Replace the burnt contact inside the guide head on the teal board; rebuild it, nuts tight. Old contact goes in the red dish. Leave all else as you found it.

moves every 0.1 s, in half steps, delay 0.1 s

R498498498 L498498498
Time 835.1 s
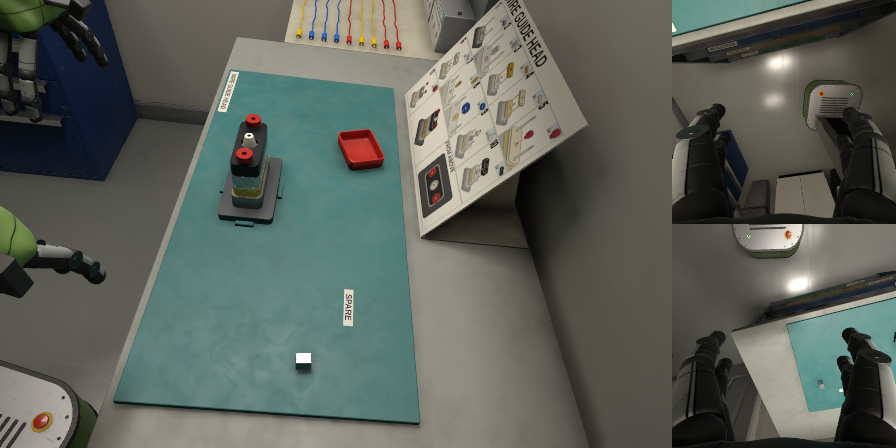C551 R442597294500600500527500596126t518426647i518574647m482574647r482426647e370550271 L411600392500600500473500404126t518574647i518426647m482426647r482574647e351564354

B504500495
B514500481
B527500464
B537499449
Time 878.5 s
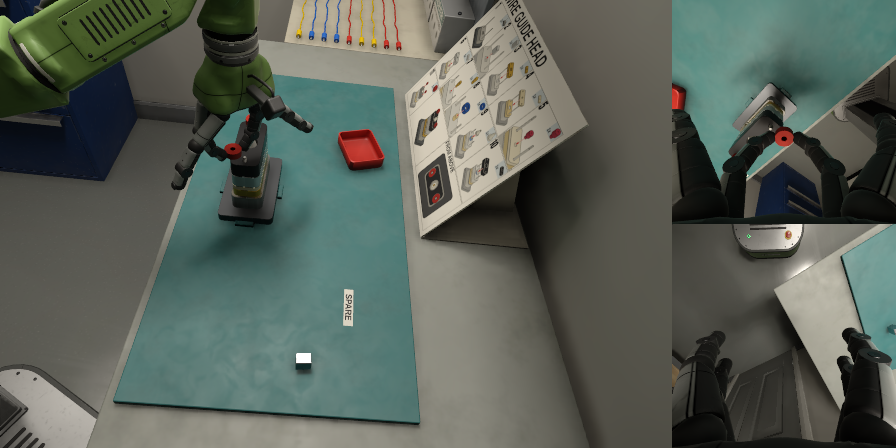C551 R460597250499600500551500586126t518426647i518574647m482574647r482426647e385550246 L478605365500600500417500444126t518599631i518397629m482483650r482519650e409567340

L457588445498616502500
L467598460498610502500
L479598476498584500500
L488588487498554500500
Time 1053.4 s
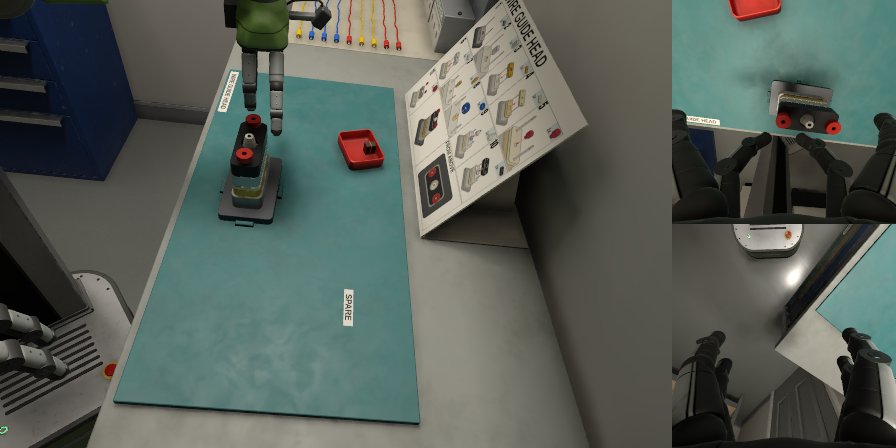C551 R434597279500600500580500560126t518426647i518574647m482574647r482426647e363550305 L485599395499600499508500400126t519598631i518396628m482477647r482523647e412557386

L458492453500452500500t500474514i500529515m500458499r500541499
L444490430502424500500t500490507i500509506m500471497r500529497
L436492421502404500500
L445500430500412502500m500494499
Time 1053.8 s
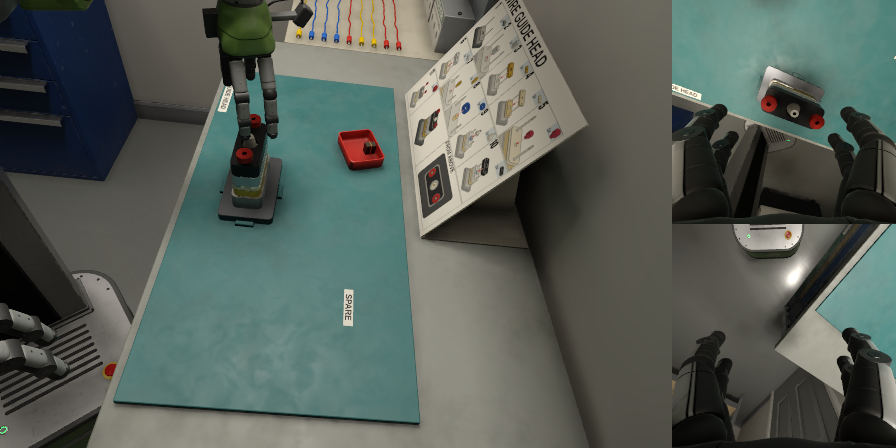C551 R434597279499600500580500559126t518426647i518574647m482574647r482426647e363550305 L478598387500600500540500408126t519572647i518428646m482432648r482568648e405559384

L460510450498434502500
L479510476498464502500
hold
L498500500
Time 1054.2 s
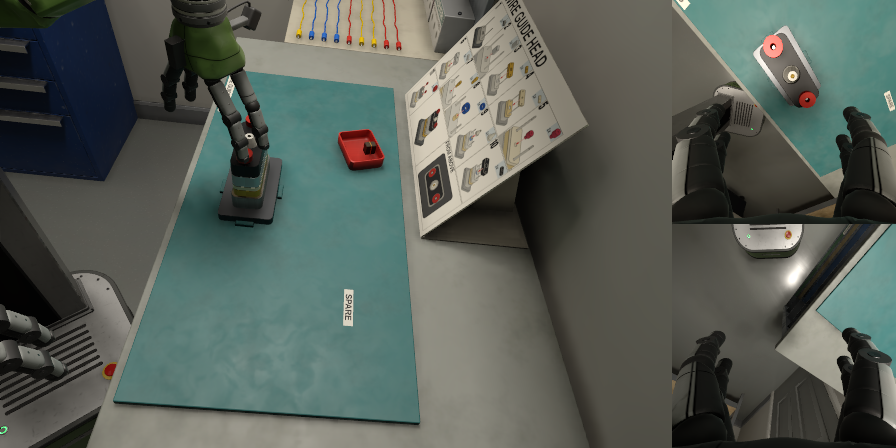C551 R434597279500600500580500560126t518426647i518574647m482574647r482426647e363550305 L470599376500600500579500438126t519575647i518425646m482426646r482574646e398563383

hold
hold
hold
hold
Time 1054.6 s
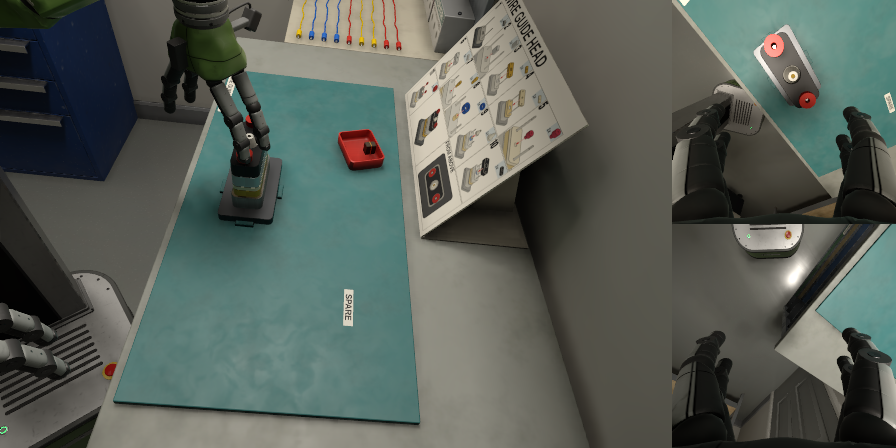C551 R434597279500600500580500560126t518426647i518574647m482574647r482426647e363550305 L470599376499600500579501438126t519575647i518426647m482426647r482574646e398563383

hold
hold
hold
hold
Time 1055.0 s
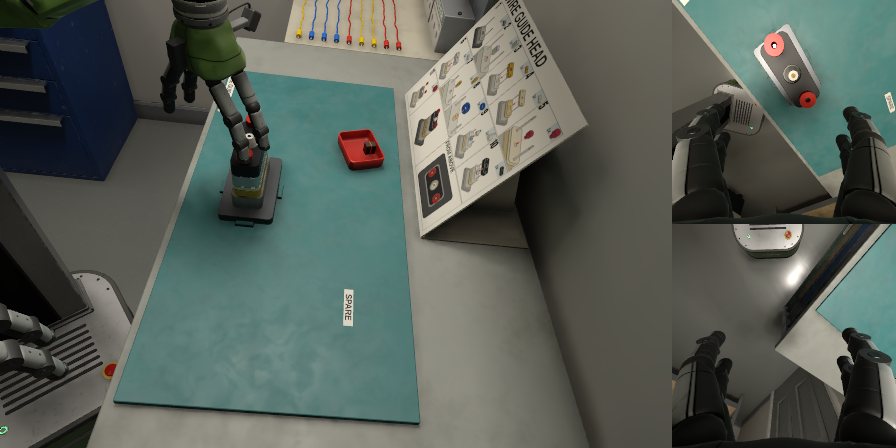C551 R434597279500600500580500559126t518426647i518574647m482574647r482426647e363550305 L470599376499600500579501438126t519575647i518426647m482426647r482574646e398563383

hold
hold
hold
hold
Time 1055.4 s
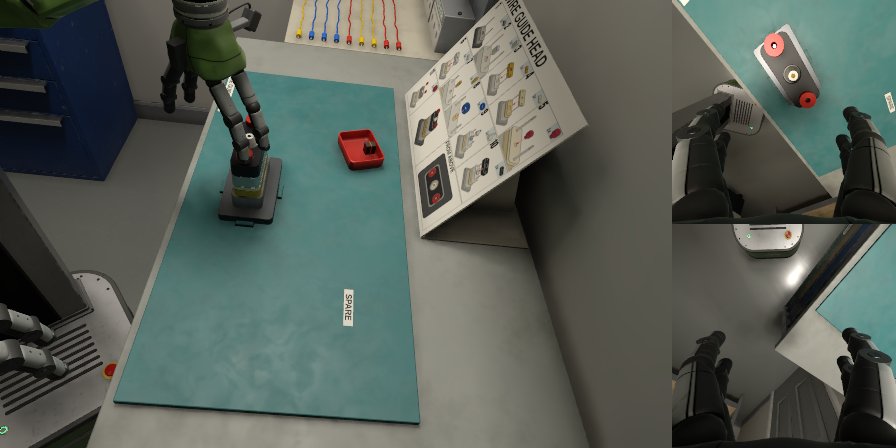C551 R434597279500600500580500560126t518426647i518574647m482574647r482426647e363550305 L470599376499600500579501438126t519575647i518426647m482426647r482574646e398563383

done
